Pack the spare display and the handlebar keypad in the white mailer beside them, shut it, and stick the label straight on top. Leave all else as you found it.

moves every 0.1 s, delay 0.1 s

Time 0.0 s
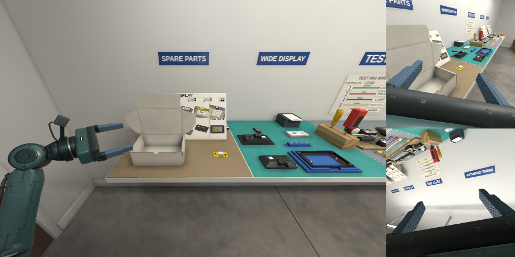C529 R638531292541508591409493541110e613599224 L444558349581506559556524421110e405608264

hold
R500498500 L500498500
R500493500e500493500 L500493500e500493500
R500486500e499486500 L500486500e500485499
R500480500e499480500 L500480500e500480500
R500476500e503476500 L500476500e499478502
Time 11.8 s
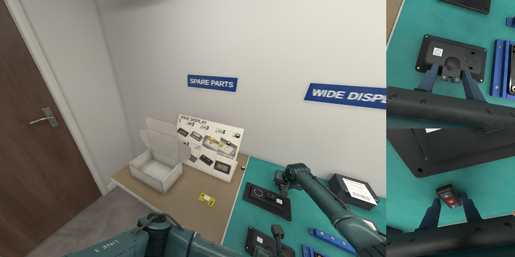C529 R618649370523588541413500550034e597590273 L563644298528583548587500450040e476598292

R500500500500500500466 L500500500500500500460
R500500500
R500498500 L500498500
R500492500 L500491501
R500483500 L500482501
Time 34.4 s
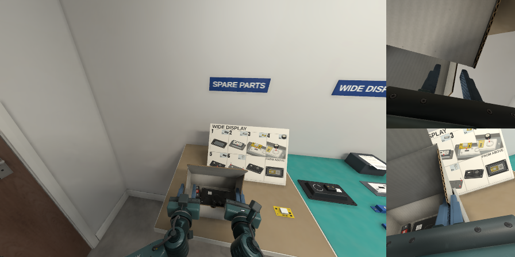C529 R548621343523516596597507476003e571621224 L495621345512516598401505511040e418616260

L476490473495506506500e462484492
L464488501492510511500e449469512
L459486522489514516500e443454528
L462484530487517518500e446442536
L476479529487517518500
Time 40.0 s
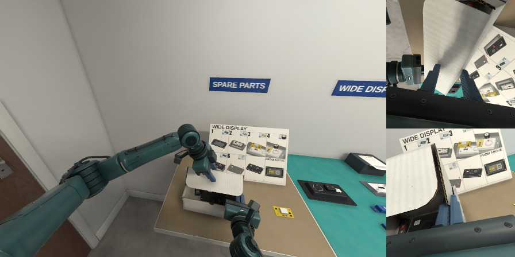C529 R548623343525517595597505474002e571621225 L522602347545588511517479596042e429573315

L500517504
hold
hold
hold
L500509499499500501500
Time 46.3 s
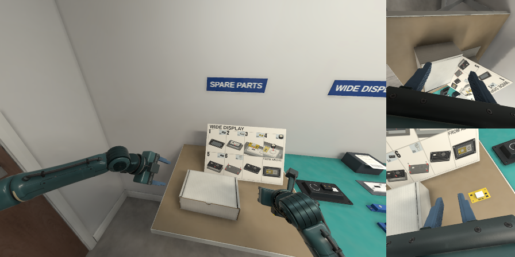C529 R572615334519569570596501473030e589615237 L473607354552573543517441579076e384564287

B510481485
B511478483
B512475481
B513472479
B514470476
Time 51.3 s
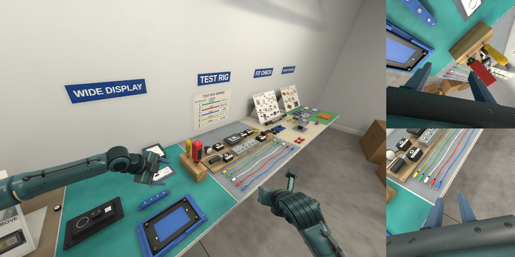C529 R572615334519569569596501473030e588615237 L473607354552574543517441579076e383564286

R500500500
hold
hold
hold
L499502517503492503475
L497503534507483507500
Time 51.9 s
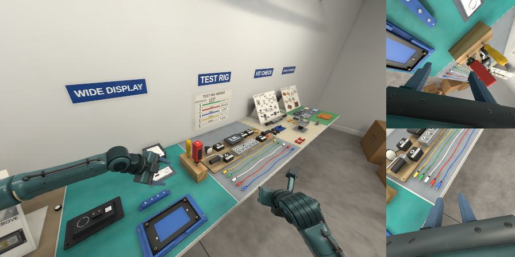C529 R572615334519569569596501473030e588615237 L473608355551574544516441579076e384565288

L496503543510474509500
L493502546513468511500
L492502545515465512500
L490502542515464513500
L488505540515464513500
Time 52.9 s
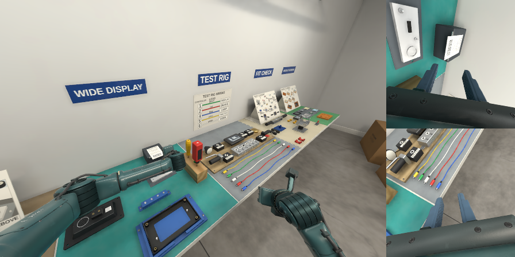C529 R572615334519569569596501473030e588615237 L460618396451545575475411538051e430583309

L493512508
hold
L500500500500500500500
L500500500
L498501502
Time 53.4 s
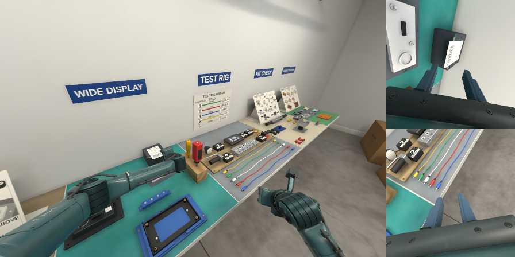C529 R572615334519569569596501473030e588615237 L458622400449544574475410536051e431584309

L491504507
L482507512500499500500
L480510516
L483511519500499500500
L488509516
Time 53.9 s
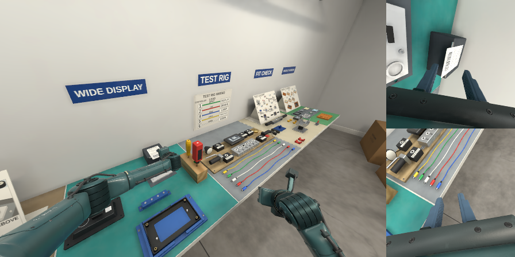C529 R572615334519569569596501473030e588615237 L450626407448544573475410536051e432584310

L492507511
L496503506
hold
L500500500
hold
hold
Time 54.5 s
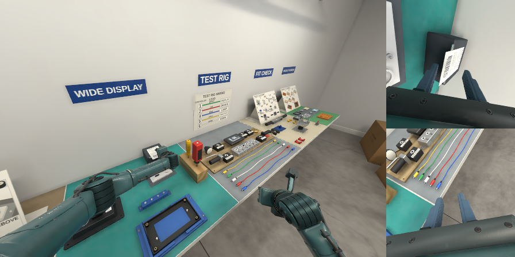C529 R572615334519569569596501473030e588615237 L448628410448544573475410536051e434584310

hold
L500500500500500500460
L500500500500500500460
L500500500500500500460
L500500500500500500463
hold
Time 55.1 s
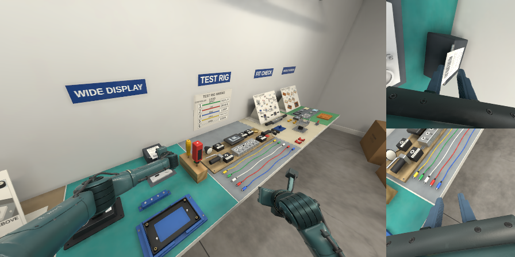C529 R572615334519569569596501473030e588615237 L448628410448544573475410536019e434584310

hold
hold
hold
L500498500
L499494501
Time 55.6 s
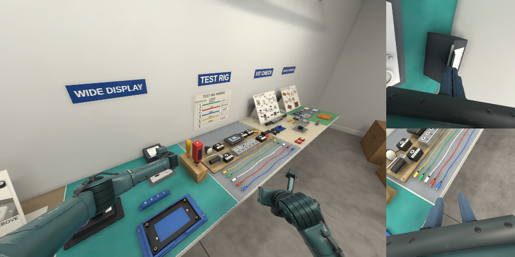C529 R572615334519569569596501473030e588615237 L448628410448544573475410536000e434584310

L498484504
L495471507
L494461508501502498500
L495457505502506495500
L497463499504512491500e457487493
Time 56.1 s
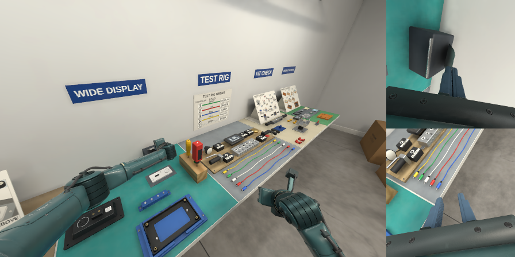C529 R572615334519569569596501473030e588615237 L446612412453545576473411535000e426578311

L501475492506517486500
L505484482508523482500
L509488473510528480500
L513487463513529481500
L517486455516527484500
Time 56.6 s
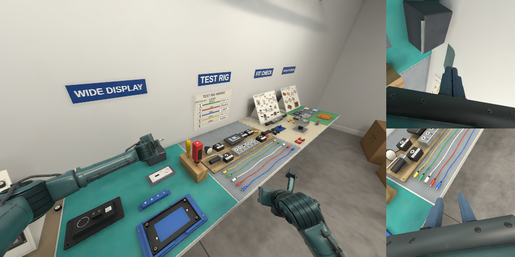C529 R572615334519569569596501473030e588615237 L449601401503536593461415535000e396575295

L521488450518521491500
L522490450518513499500
L524492452518503505500
L525493454517495509500e506523487
L527496453514491513500
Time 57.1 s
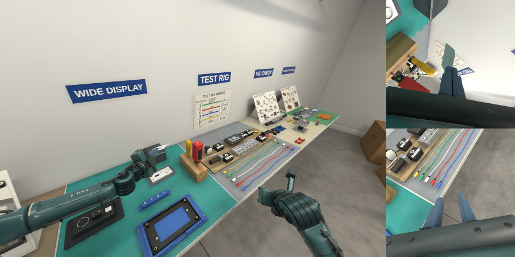C529 R572615334519569569596501473030e588615237 L460595375520506598467406513000e388583279

L528498454510489516500
L531501455505489517500
L534504457499492518500
L536507459493497516500
L537509461488502513500e528520507
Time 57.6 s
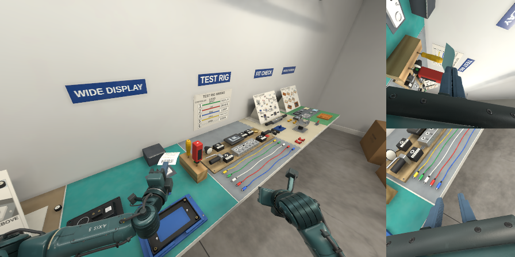C529 R572615334519569569596501473030e588615237 L477596351505506600497400506000e401598280

L535509465486506509500e524514507
L531509471485508504500e519510505
L524508478485508500500
L517505485488506499500
L511503491493504499500
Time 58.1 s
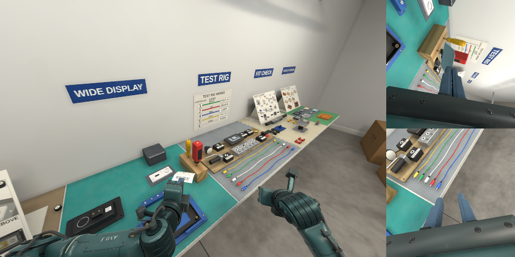C529 R572615334519569569596501473030e588615237 L492600337516532594507405531000e411603282

L505502496497502499500
hold
hold
B499501500
B497503502
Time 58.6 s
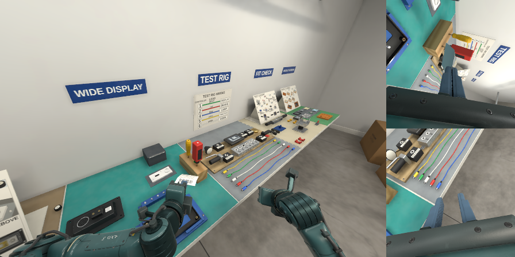C529 R572615334519569569596501473030e588615237 L493601336517534592506406533000e411603282

B493508506
B487515511
B482521516
B478525519
B474529522
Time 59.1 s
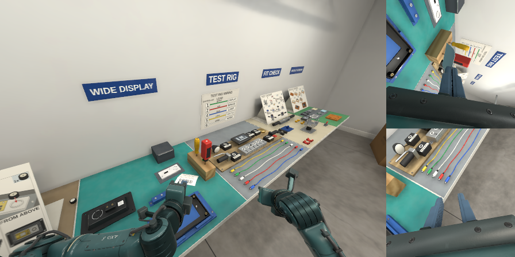C529 R572615334519569569596501473030e590615237 L493601336517534592506406533000e413603284

B471532524
B470533526
B469534526
B469534526
B470533525
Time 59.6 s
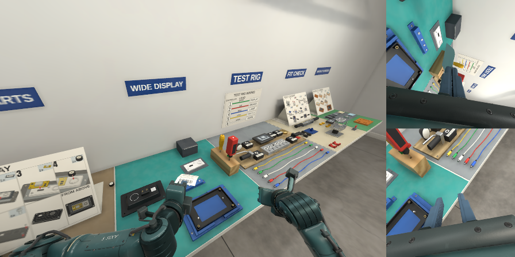C529 R572615334519569569596501473030e588615237 L493601336518534592506406533000e411603282

B473530524
B476527521
B480523517
B484518513
B489512509
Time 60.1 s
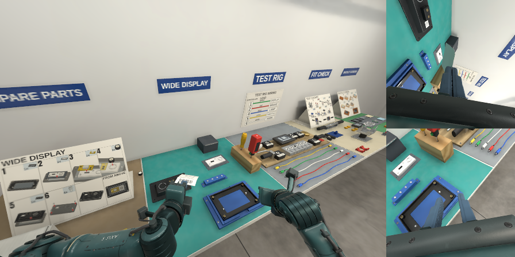C529 R572615334519569569596501473030e589615237 L493601336518534592506406533000e412603282

B495506505
B499502502
B499503502
B497506505
B495510508
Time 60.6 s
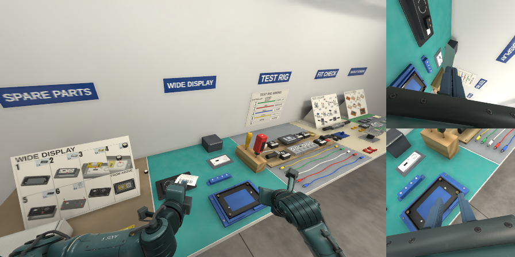C529 R572615334519569569596501473030e588615236 L493601336517534592507406533000e411603282

B494514510
B492517512
B491520514
B489522516
B488525518
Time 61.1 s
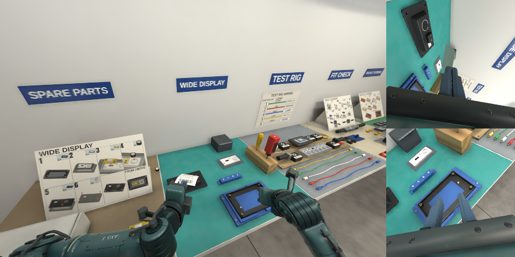C529 R572615334519569569596501473030e588615237 L493601336517534592506406533000e411603282

B487527521
B486529522
B485531523
B485533525
B484535527
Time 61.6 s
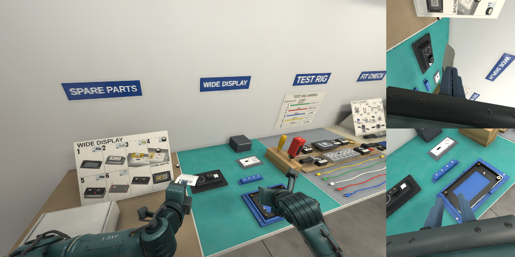C529 R572615334519569569596501473030e588615237 L493601336517534592506406533000e411603282

B483536527
B482537527
B481538528
B481539529
B482539529
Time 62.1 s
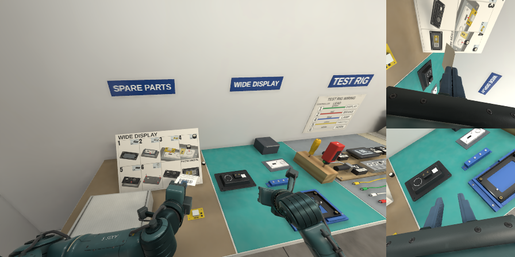C529 R572615334519569569596501473030e588615237 L493601336518534592506406533000e411603282

B482539529
B482538529
B481538529
B482537528
B483535526
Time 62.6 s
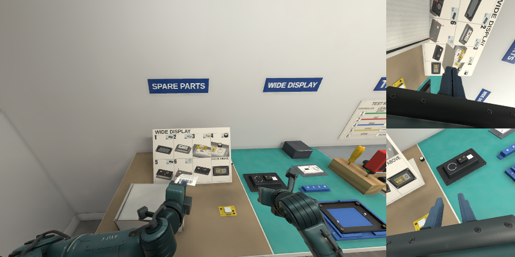C529 R572615334519569569596501473030e588615237 L493601336518534592506406533000e411603282

B484534525
B484533525
B485531523
B487528521
B488526520
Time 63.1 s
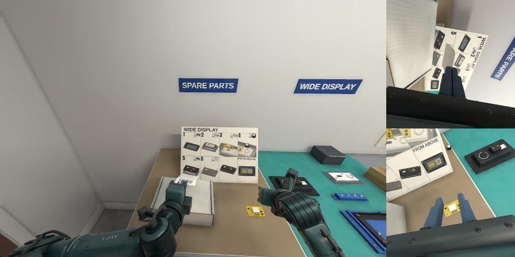C529 R572615334519569569596501473030e589615237 L493601336518534592506406533000e411603282

B489524518
B490522516
B491518514
B493515511
B495512509
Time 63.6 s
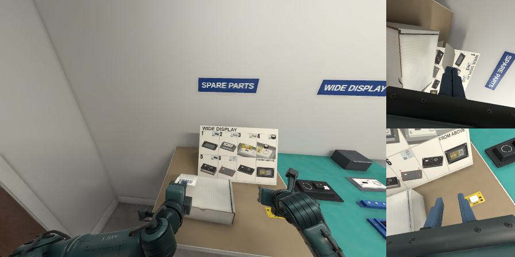C529 R572615334519569569596501473030e588615237 L493601336518534592506406533000e411603282

B496509507
B497506504
hold
hold
hold
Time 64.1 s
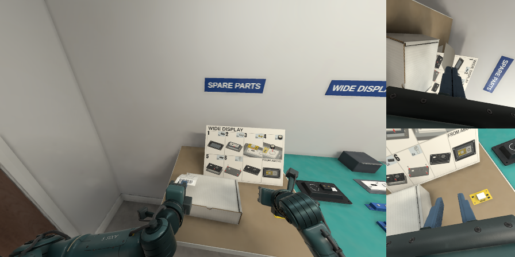C529 R572615334519569569596501473030e588615237 L493601336518534592506406533000e411603282

hold
hold
L514504504
L529508510
L541511514500499500500
L546514515
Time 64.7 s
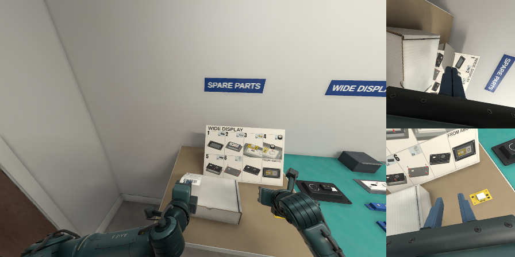C529 R572615334519569569596501473030e588615237 L501603339517534592506406533000e422607285

L544518514
L536523511500500500500
L521524506e517503500
L507523501499500500500e503502498
L500520496494500501500
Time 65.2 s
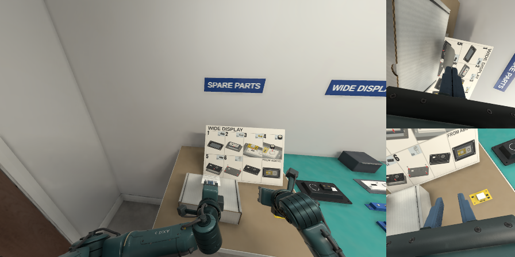C529 R572615334519569569596501473030e588615237 L519614344516534593506406534000e437609286

L498517493489500502500
L499514494486501502500
L499515495486501502500
L499515497486500502500
L500514498487500502500
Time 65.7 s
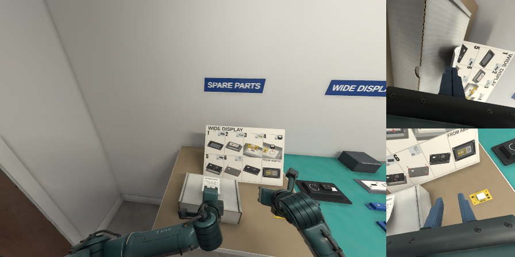C529 R572615334519569569596501473030e588615237 L519623341515554583509416553000e438610285

L500508500492500502500
L500504499
hold
hold
L500500500499499500512
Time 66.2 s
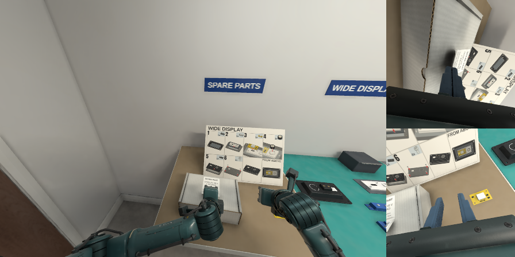C529 R572615334519569569596501473030e588615237 L519625341514561578511421560000e439610286

L500496500
L500495499
L499495498
L499494495
L498491491
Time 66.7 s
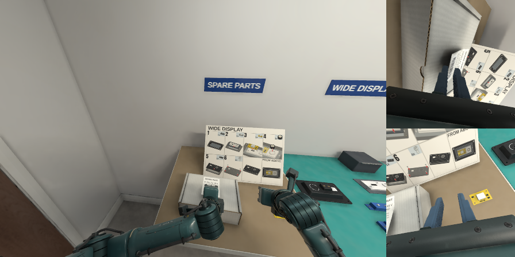C529 R572615334519569569596501473030e588615237 L518623341513562578510421561012e439610286

L498489486
L497487485
L498485487
L499485496499500500500
L504486525496500501500
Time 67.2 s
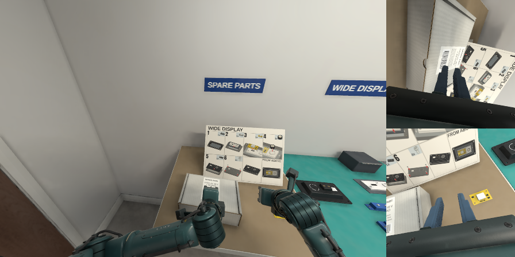C529 R572615334519569569596501473030e588615237 L517617334514562577510421561012e440610286

L509490553492500502500
L510499558493500501500
L509508548
L506518535
L504524524
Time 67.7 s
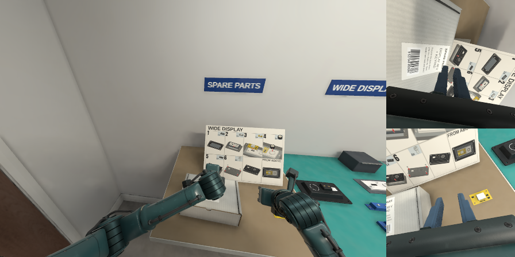C529 R572615334519569569596501473030e588615237 L522615358512569572511427568012e448603295

L502525513
L501523505
L500515501
L499508500
L500503500
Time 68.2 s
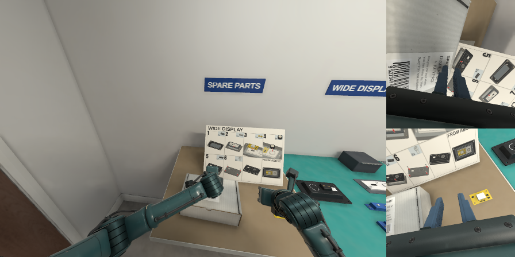C529 R572615334519569569596501473030e588615237 L522626363513568572511427567012e448604294

hold
hold
L499495499
L499489495
L497491483
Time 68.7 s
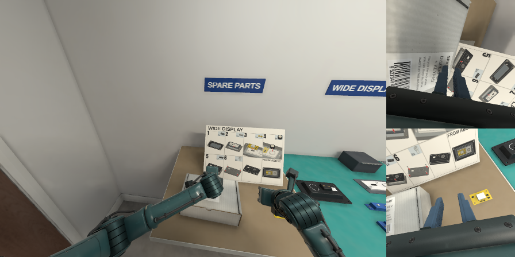C529 R572615334519569569596501473030e588615237 L522624362513568572511427567012e447604294

L495499474
L496508479
L499513490
L500511497
L500503499
